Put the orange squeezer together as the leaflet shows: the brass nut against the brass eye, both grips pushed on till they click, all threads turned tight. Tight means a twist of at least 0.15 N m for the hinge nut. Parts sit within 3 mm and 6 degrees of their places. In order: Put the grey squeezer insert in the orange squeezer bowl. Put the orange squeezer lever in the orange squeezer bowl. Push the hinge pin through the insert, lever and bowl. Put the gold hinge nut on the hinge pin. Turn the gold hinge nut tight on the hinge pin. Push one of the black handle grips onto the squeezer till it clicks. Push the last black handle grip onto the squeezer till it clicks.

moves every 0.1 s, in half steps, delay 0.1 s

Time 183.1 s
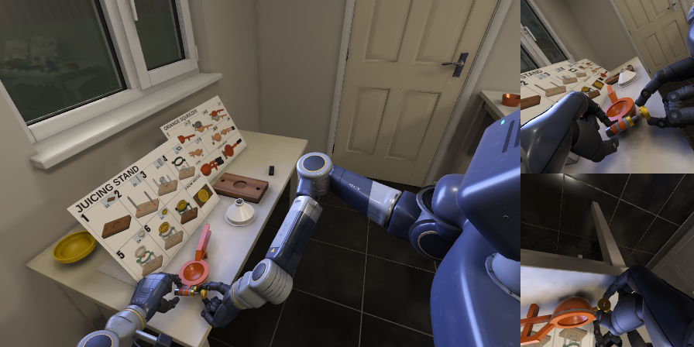C535 R459660342418523552496588453010t516529624i515564625m507545563r490543556l478542551e534601391 L440658344519586548492550414010t515471624i515438625m506456574r490460566l479461560e460623229

Lt500496500i501505500
Lt500496500i500500499
Lt501490497i502511496m500501499r500500499l500500499
Lt502479492i504522491m500500497r500500497l500500498
Lt503471488i506530486l501500497
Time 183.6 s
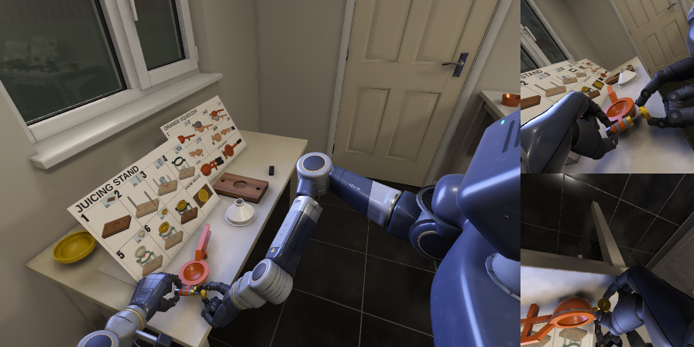C535 R459660342418523552496588453010t516529624i515564625m507545563r490543556l478542551e534601391 L440658344519586548492550414005t515468624i516440625m506456573r490460565l479461559e460623229

Lt503472488m500500497r500500497
Lt503472488i505529486m500500497r500500497l501500497
Lm500500497r500500497
Lm500500497r500500497l500500498
Lm500500497r500500497l500500498
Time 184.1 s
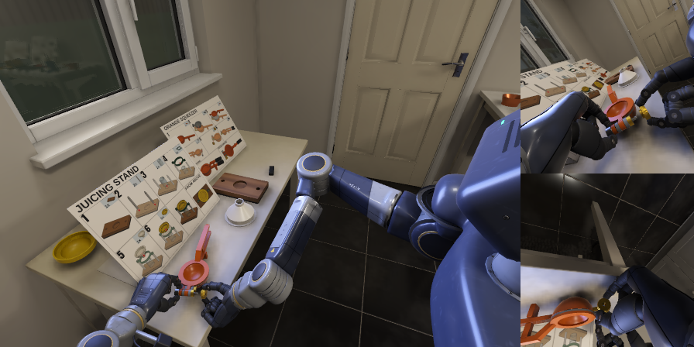C535 R459660342418523552496588453010t516529624i515564625m507545563r490543556l478542551e534601391 L440658344519586548492550414004t515468624i516441625m506456568r490460560l479461555e460623229

hold
R500498500500498500500 Lm500500497r500499498l500499498
R496496500500496500500
R492496501500496500500e502492504
R492498501500496500500e500492500 Lm500499498r499499499l500499499
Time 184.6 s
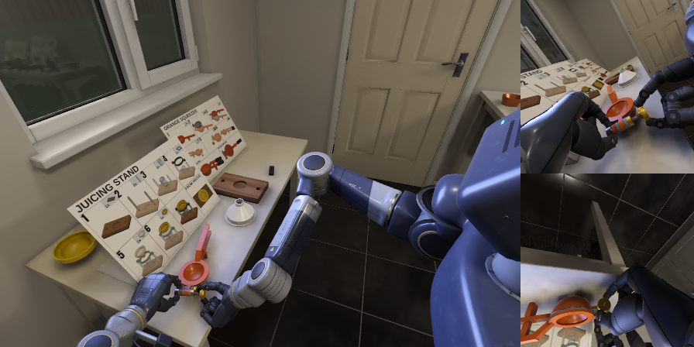C535 R458659342417524550497588453010t516529624i515564625m507545563r490543556l478542551e534600391 L440658344519586548492550414004t515467624i516441625m507456564r491460557l479460552e460623229

R492498501
R492498501
R494498500 Lr500498499l500499499
R494500500
hold
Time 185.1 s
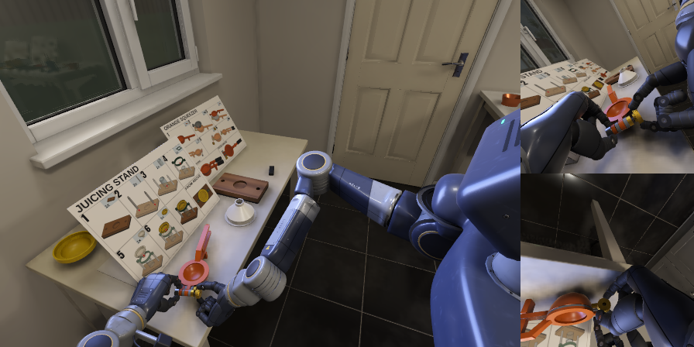C535 R456659342416524549498588453010t516529624i515564625m507545563r490543556l478542551e533599391 L440658344519586548492550414005t515467624i516441625m507455563r490458556l478459551e460623229

R500498500
hold
hold
hold
R502498504462500503500
R502496506426500505500
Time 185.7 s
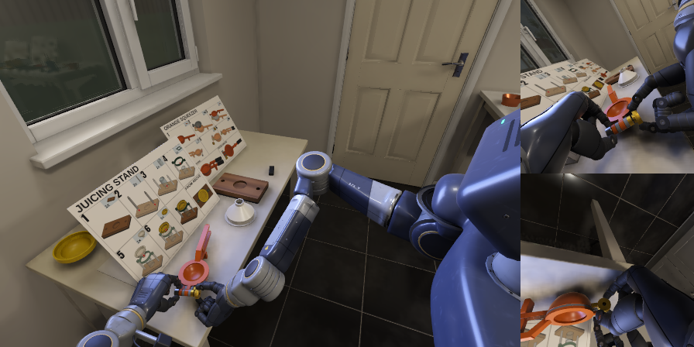C535 R455659342416524549498588453010t516529624i515564625m507545563r490543556l478542551e533600390 L440658344519586548492550414005t515467624i516441625m507455563r490457556l478458551e460623229

R503494507412500508500t501510498i501490497e599556571
R503494507415500509500t502512497i502488496
R502494506428500509500t502514497i502486496
R502496504442500507500t502516496i502484495
R502498504450500506500t502518495i503483494e540526512
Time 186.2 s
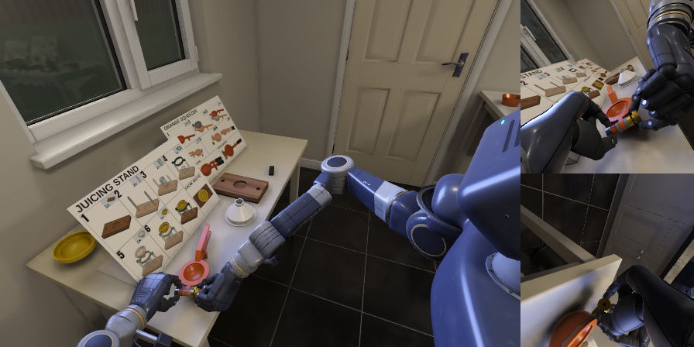C535 R456659342414546523494535407010t516529624i516563625m507545563r490543556l478542551e556612406 L440658344519586548492550414005t515467624i516441625m507455563r490457556l478458551e460623229

R500498506450500506500t502516495i503484494e549576499
R500498506446500505500t501513496i502486495
R502498504442500507500t502515496i502485495
R502498504436500507500t502517495i503482494e554654421
R502500506428500509500t502518494
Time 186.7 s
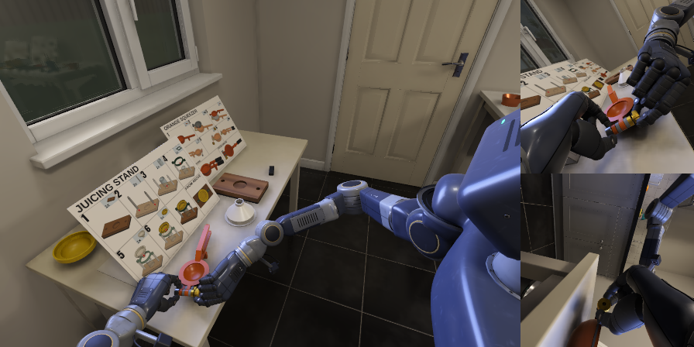C535 R455659343412547499492485401009t517530624i515563625m507545563r490543556l478542551e571637402 L440658344519586548492550414005t515467624i516441625m507455563r490457556l478458551e460623229

R502500506420500510500t501518494
R502502504415498509500
R502504504428500509500 Lt505472488
R503502501461500505500
hold
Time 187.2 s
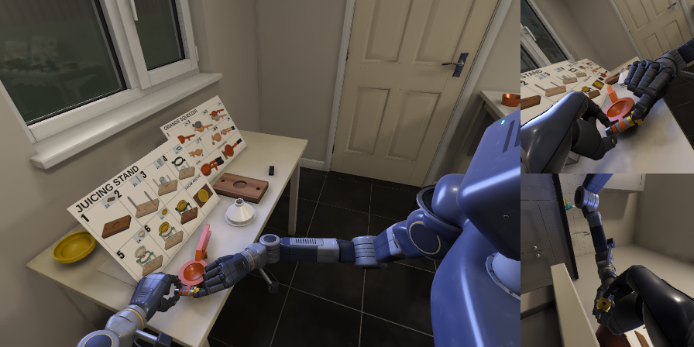C535 R455659344409529471496423436009t517530624i517563625m507545563r490543556l478542551e578665374 L440658344519586548492550414005t515467624i516441625m507455563r490457556l478458551e460623229

R502498499
Rt501516495i501483494
Rt501509498i501490497
Rt500502500i501498500
Rt500499500i501501500
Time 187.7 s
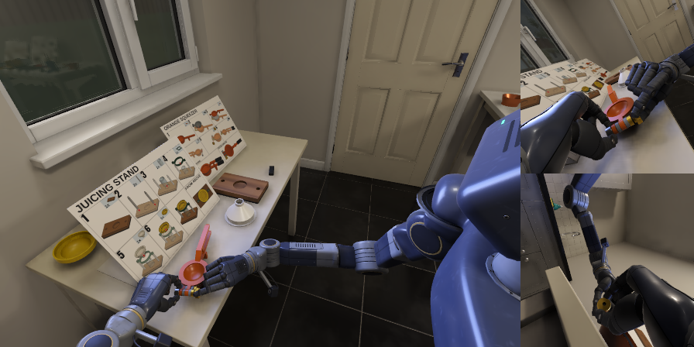C535 R455659344409527469497420440009t517529624i515563625m507545563r490543556l478542551e577666373 L440658344519586548492550414005t515467624i516441625m507455563r490457556l478458551e460623229

Rt500498500i501503500
Rt499497500i500504500
Rt500498500i500503500
Ri500501500
Rt499498500i499501500m500499505r500499502l500500502
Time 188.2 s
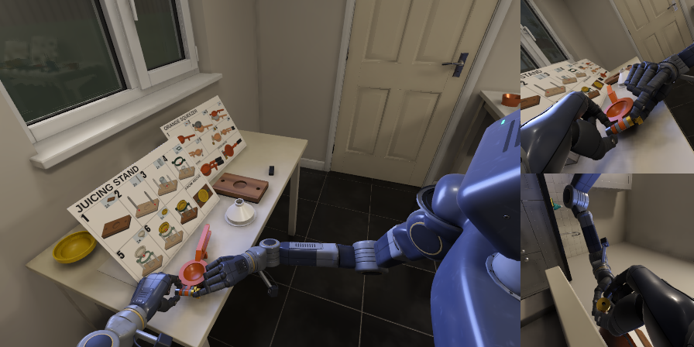C535 R455659344409527469497420440015t517526624i517568625m507545563r490543556l478542551e577666373 L440658344519586548492550414005t516467624i516441625m507455563r490457556l478458551e460623229

Rm500499506r500498506l501498505
Ri499501500m500500506r500499504l501497505
R506496498514500496500i499501500m500500506r500499502l501498505
R512494493547498489500m500500502r500498503l500500503
R515492494574498486500t499500500m500500502l500500502
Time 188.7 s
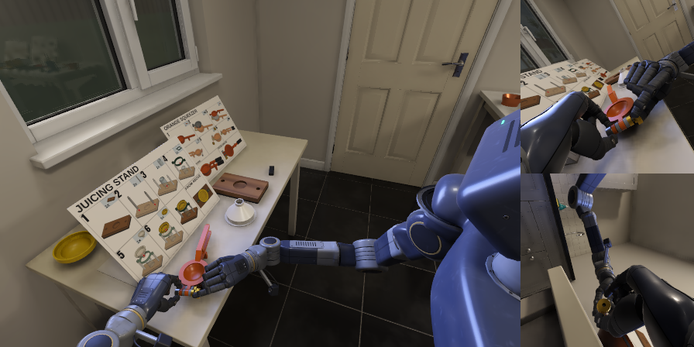C535 R456659343410532472495426433017t516524625i515569625m507544571r490541561l479539557e578666374 L440658344519586548492550414005t516467624i516441625m507455563r490457556l478458551e460623229

R511494495584500489500m500500502r500499503l500500502
R506496493583500491500r500500502e468380615
R501498493575500493500m499500502e448354604
R502500495567500494500r500501501
R501500493565500495500m500500501r500501501
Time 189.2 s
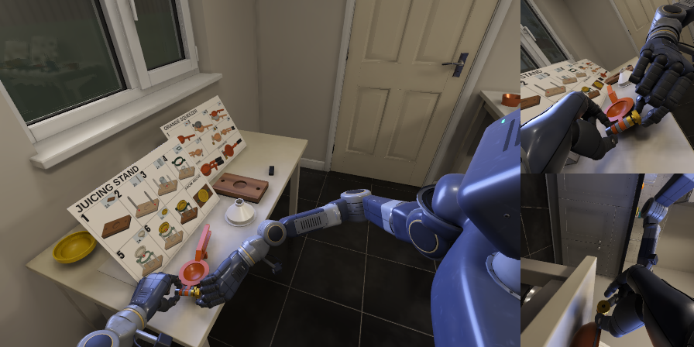C535 R457659343414550504491493401017t515524625i515570625m506543573r490539565l478540560e572639401 L440658344519586548492550414005t516467624i516441625m507455563r490457556l478458551e460623229

R499498492567500494500r500501501
R495498493569500493500e422438485
R492500497578502494500e412442470
R492504497584502493500
R496504495586500492500
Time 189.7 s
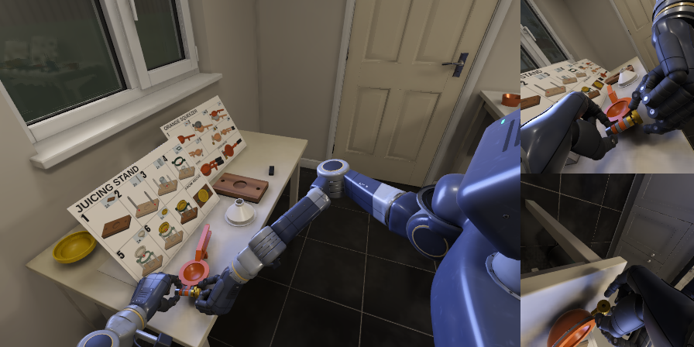C535 R456659342416541536493558419017t515524625i515570625m507543574r490540566l479540560e551613403 L440658344519586548492550414005t516467624i516441625m507455563r490457556l478458551e460623229

R498502496579500493500
R502500499546502496500
R503500501514502498500
hold
hold
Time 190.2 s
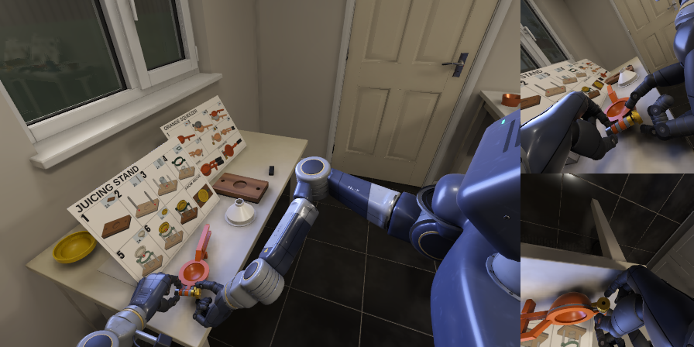C535 R455659342418523552496588453017t515524625i515570625m507543574r490540566l479540560e533603390 L440658344519586548492550414005t516467624i516441625m507455563r490457556l478458551e460623229

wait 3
R502500499
hold
hold
Rt500501500
R503498501t500506500i500492500
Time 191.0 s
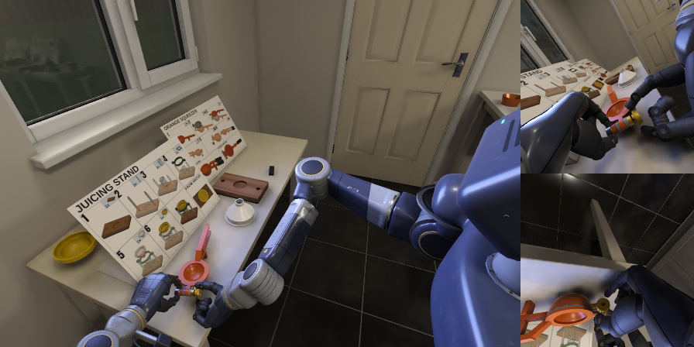C535 R455660342418524552496588453017t515524625i515570625m507543574r490540566l479540560e533604390 L440658344519586548492550414005t516467624i516441625m507455563r490457556l478458551e460623229

Ri500491500
Rt500505500i500495500
Rt500503499i500497499
Rt501510497i502491497m500500498r500500498l500500498
R503498501494500502500t502517495i503484495m500500497r500500497
R503498503465500504500t502519494i503482494m500500497r500500497l501500497
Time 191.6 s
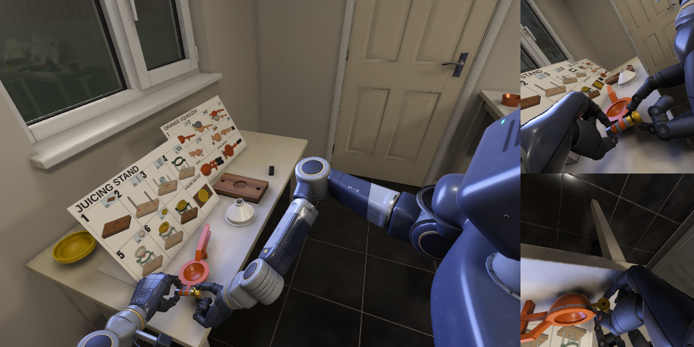C535 R455659342418524552496588452010t515529624i516564625m507543573r490540565l478540558e533604390 L440658344519586548492550414005t516467624i516441625m507455563r490457556l478458551e460623229

R504496505431500505500m500500497r500500497e576540563
R503494507414500508500m500500497r500500497l501501498
R503494507412500508500m500500497r500500497l500500498
R502496506421498509500m500500497r500500497l500500498
R502496506430498508500e572546522
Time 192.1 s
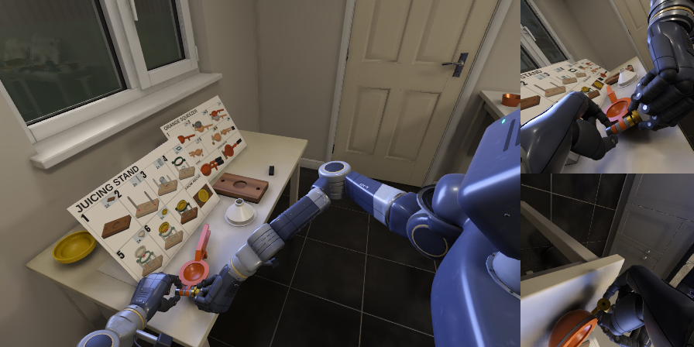C535 R455659342416547527492539408009t514529624i516563625m507544568r490540560l479540555e552615403 L440658344519586548492550414005t516467624i516441625m507455563r490457556l478458551e460623229

R502498506431500507500t504519494m500500497r500501497l500501498e569584499
R502498506431502507500e569632467
R502498506431500507500m500500497l500501498
R502500506425500507500
R502502506417500509500m500501498r499501499l500501499
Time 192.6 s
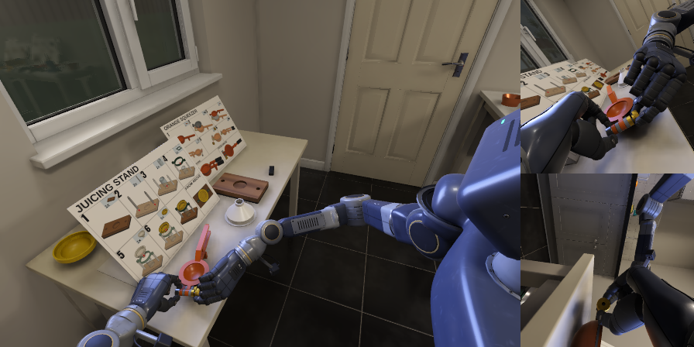C535 R455659343413549495491474404009t515529624i516563625m507544564r490541557l478541552e571642399 L440658344519586548492550414005t516467624i516441625m507455563r490457556l478458551e460623229

R502504506415500509500e521600389
R502504506417500509500
R502502506442500507500r500502499
R503502501
Lt503471487
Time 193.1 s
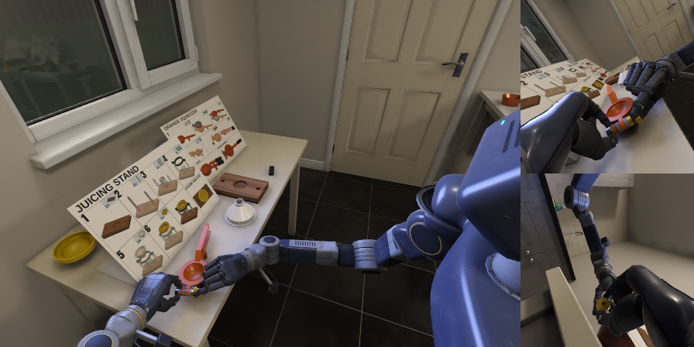C535 R455659344410530468495420440009t515529624i516563625m507545563r490543556l478542551e577666373 L440658344519586548492550414005t516467624i516441625m507455563r490457556l478458551e460623229

hold
hold
hold
R502498499
R502496499
hold
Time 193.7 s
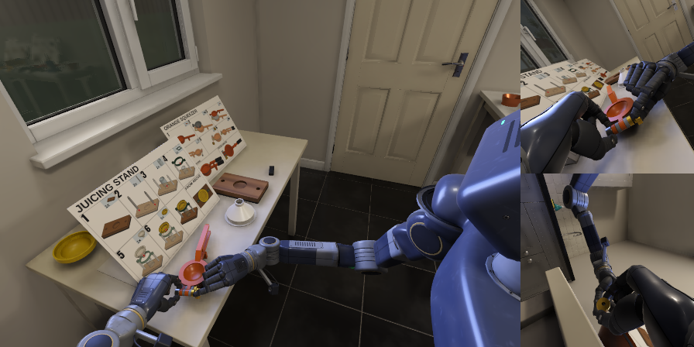C535 R455659344410530468495420440009t515529624i516563625m507545563r490543556l478542551e577666373 L440658344519586548492550414005t515467624i516441625m507455563r490457556l478458551e460623229

hold
Rt502516495i502485495
Rt501507498i501494498
Rt500499500i500501500
Rt500498500i500502500
Rt500497500i500503500
Rt500497500i500503500
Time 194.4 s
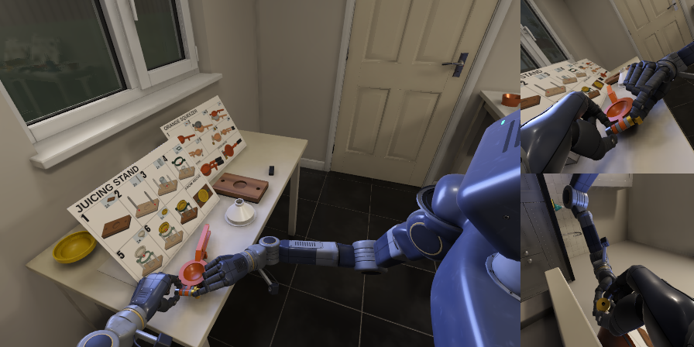C535 R455659344410530468495420440013t515527624i515565625m507545562r490543556l478542551e577666373 L440658344519586548492550414005t515467624i516441625m507455563r490457556l478458551e460623229

Ri500503500
Rm500500501r500499501l500500501
Ri500502500m500499506r500498504l501498503
Rl501497504
R502498499502500499500m500500506r500499506l500499504
R509496496530500498500m499500506l500500503e506484530
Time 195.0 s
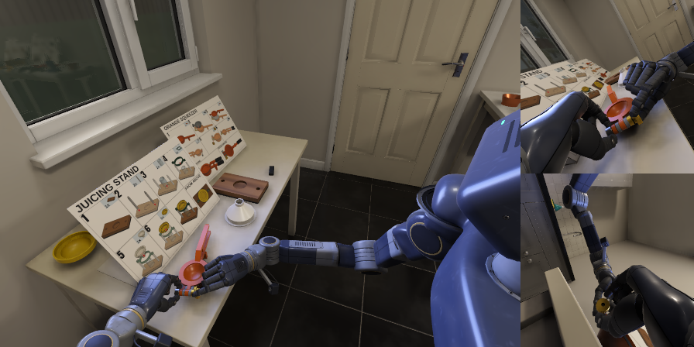C535 R455659344410530468495420440017t515524624i515569625m507544567r490541559l479540554e577666373 L440658344519586548492550414004t515467624i516441625m507455563r490457556l478458551e460623229

R517494493565500495500r500500502l500500503e510460570
R515494494583500491500r500500502e500430598
R506496493586500492500m500500502r500500502e476396614
R501498493579500493500r500500502l501500501e457368611
R501500493569500493500r500500502l501500501
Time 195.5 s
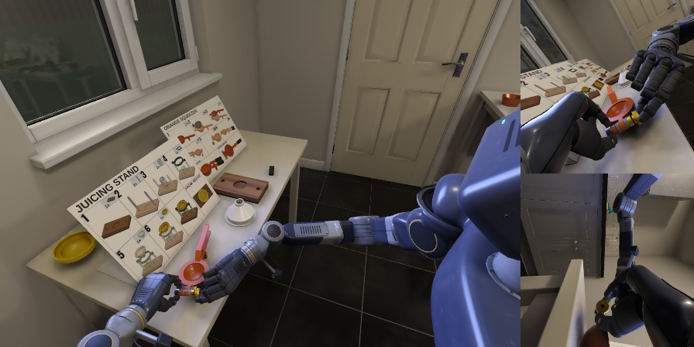C535 R457659343412547491491466406017t515524624i515570625m506543573r490541564l478540558e576651393 L440658344519586548492550414004t515467624i516441625m507455563r490457556l478458551e460623229

R503498492564500493500
R501498493567500494500r500499501
R498500494571500494500
R494502496578500494500e414442475
R490502496582502494500
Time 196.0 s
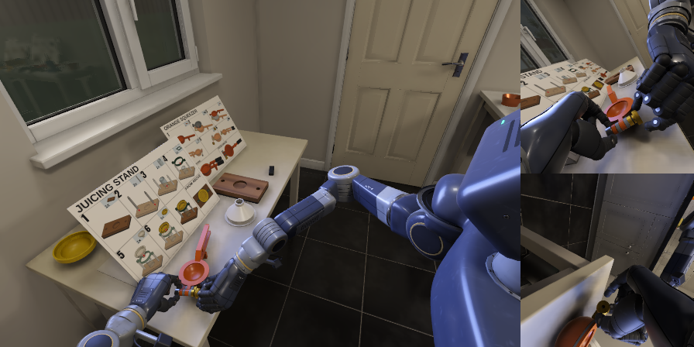C535 R457659342415548523492532406017t515524624i515570625m506543574r490540566l479540559e558619405 L440658344519586548492550414004t515467624i516441625m507455563r490457556l478458551e460623229

R492502497586502492500
R497504497586502492500
R501500497560500494500
R502498499525500498500
hold
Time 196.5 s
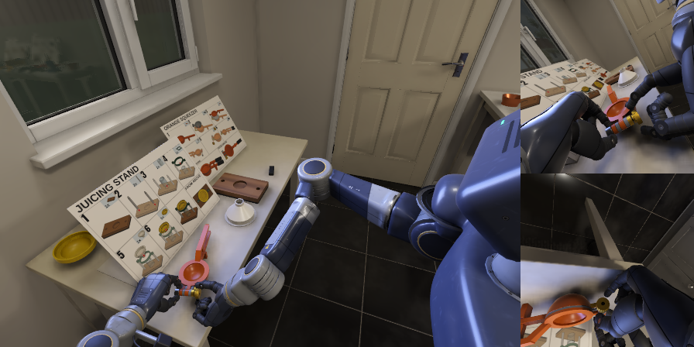C535 R455659342417524551496587451017t515524624i515570625m506543574r490540566l479540559e534605391 L440658344519586548492550414004t515467624i516441625m507455563r490457556l478458551e460623229

hold
hold
hold
R502500499t500505500i500495500
R502502499499502498500i500490500
Ri500496500
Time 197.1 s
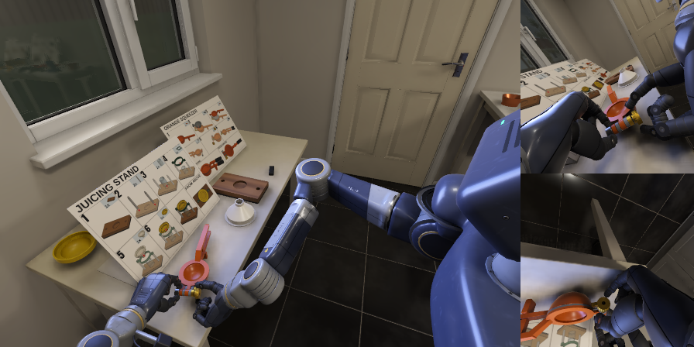C535 R455659342418523552496588453016t515525624i516569625m506543574r490540566l479540559e533605390 L440658344519586548492550414004t515467624i516441625m507455563r490457556l478458551e460623229

R503500501500500500500t500499500i500497500
Rt501507498i501494498m500500499r500500499
R503498501494500500500t501514496i502487496m500500497r500500497l500500498
R503496501462500503500t502519494i503482494e540514538
R503496503431500505500i502483494m500500497r500500497l501500497
